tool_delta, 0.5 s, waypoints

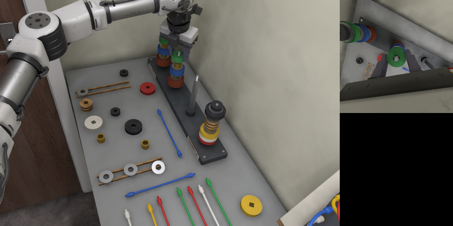R 77 584 796, 11 98 18, 87 -1 -50, 43. Base. Camera 1555, 6 74 67, 100 -8 0

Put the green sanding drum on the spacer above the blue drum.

R498500511500500500517 B500500500
